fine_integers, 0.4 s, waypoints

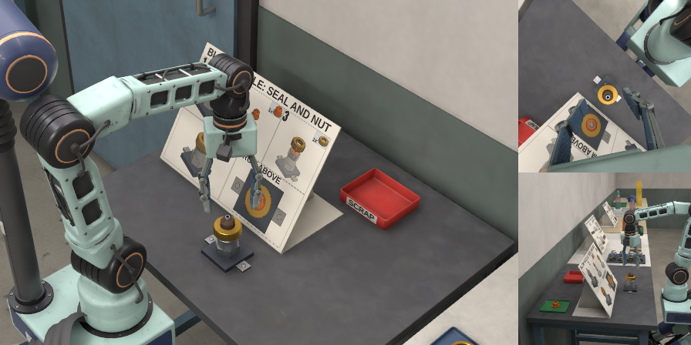R 288 -51 960, -5 -8 -100, -84 54 0, 80. Base. Camera -549 -1013 2111, 53 55 -65, 74 -67 3
28799,-5148,95972,14614,-26846,696,7990,0,0,0

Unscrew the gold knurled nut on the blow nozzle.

28972,-4319,95477,9863,-29764,-165,7994,1,1,0
